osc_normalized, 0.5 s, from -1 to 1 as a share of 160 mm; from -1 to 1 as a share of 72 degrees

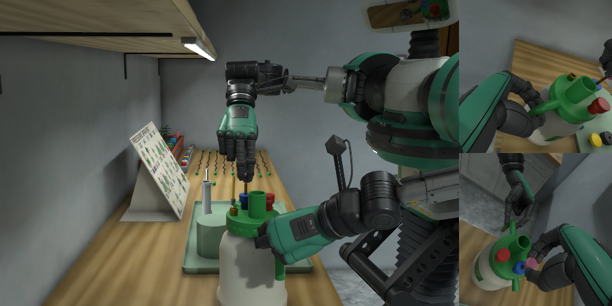R 447 66 269, -1 0 -100, 27 96 -1, 14, tips 15 33 124, 23 63 125, 6 61 125, -10 43 56, -22 42 50. L 416 194 181, -6 -82 -57, -98 -5 17, 10, tips 15 -35 124, 23 -61 125, 8 -60 125, -10 -43 56, -22 -41 51. Base. Camera 622 859 474, -17 -96 -20, -98 17 1

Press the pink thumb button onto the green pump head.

[0.000, 0.004, 0.039, 0.000, 0.000, 0.000, 1.00, 0.000, 0.000, 0.000, 0.000, 0.000, 0.000, 0.000, 0.000, 0.000, 0.000, 0.000, 0.000, 0.000, 0.000, 0.000, -0.003, 0.003, -0.001, 0.000, 0.000, 0.000, 1.00, 0.000, 0.000, 0.000, 0.000, 0.000, 0.000, 0.000, 0.000, 0.000, 0.000, 0.000, 0.000, 0.000, 0.000, 0.000, 0.000, 0.000, 0.000]
